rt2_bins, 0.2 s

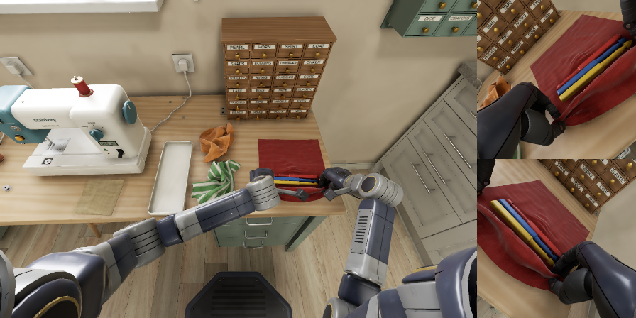R 434 -300 242, -2 0 -100, 98 19 -1, 0, tips 16 43 122, 21 57 125, 5 56 124, -12 53 122, -28 55 110. L 433 -90 242, 0 0 -100, -99 15 0, 0, tips 16 -40 123, 16 -55 124, 7 -45 63, -11 -43 56, -22 -42 51. Base. Head 0 55. Camera 105 -1 904, 57 0 -82, 0 -100 0

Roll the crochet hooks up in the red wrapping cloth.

0 129 128 131 128 128 128 255 128 128 128 128 128 128 128 128 128 128 128 128 128 128 128 129 128 132 128 128 128 255 128 128 128 128 128 128 128 128 128 128 128 128 128 128 128 128 128 128 128 128
